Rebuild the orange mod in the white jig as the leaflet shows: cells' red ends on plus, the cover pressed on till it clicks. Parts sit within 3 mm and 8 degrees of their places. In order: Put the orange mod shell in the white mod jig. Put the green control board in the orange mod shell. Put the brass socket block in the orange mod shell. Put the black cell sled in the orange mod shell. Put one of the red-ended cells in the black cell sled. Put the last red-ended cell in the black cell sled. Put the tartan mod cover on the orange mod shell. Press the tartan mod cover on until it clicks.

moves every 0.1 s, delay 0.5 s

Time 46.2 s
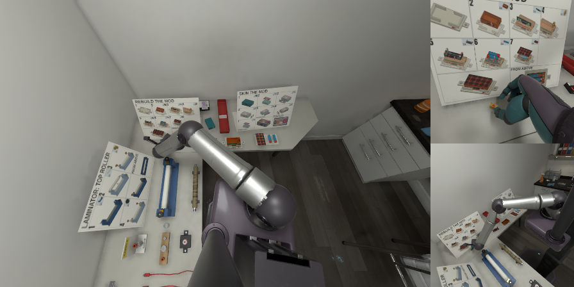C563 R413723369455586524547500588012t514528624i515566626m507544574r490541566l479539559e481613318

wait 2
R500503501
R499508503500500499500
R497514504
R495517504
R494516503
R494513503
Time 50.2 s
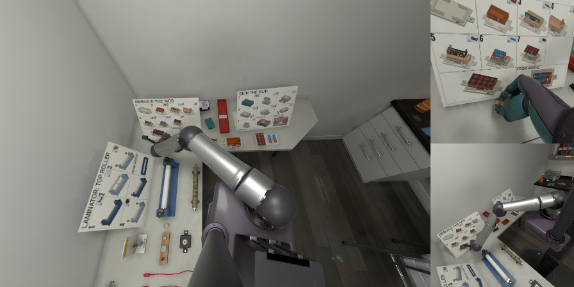C563 R409725372456587524547500588000t515535624i517555626m507545563r490542557l478541551e481618317

R511494499
R522490499500501500500
R538487499500503499500
R551489499500505499500
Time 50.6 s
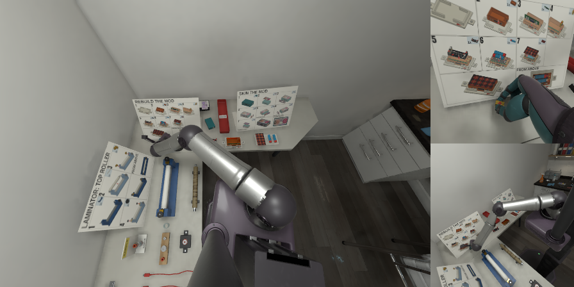C563 R409724372456587524547500588000t515535624i517555626m507545563r490543556l478542551e481618318

R563492498500507498500
R571494499501509497500
R576495499501510497500t503511497e518472512
R577495500501512497500
R578496500501514497500
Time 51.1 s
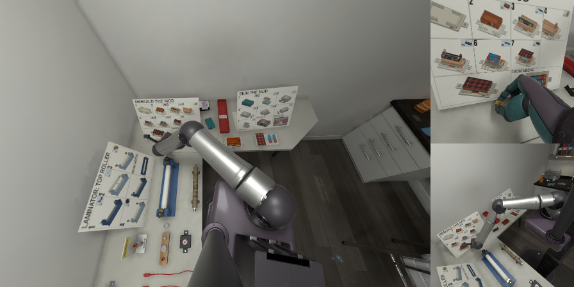C563 R417722372457587524548499588000t515535624i517555626m507545563r490543556l478542551e484609321

R578496500501516496500
R577497500500518496500
R577497500500520495500
R577497500500522495500
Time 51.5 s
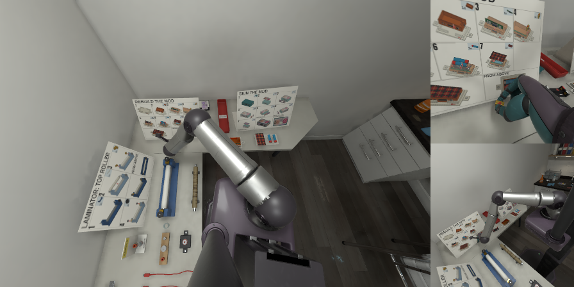C563 R439720372462588529556497582000t516535624i517555626m507545563r490543556l478542551e490599326

R577497500500524495500
R576497499500526496500
R576497499500528496500
R576498500499530496500
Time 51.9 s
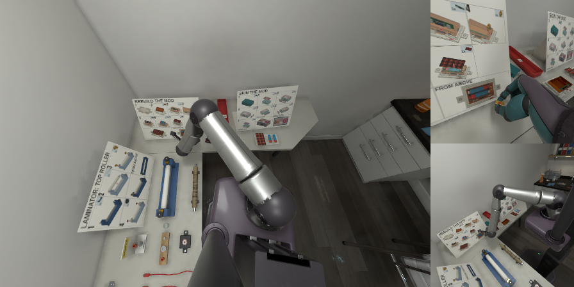C563 R464718373471589536570494571000t516535624i517555626m507545563r490543556l478542551e496594330

R576498500498530495500
R576499500498529496500
R575499500498527496500
R574500500498523497500
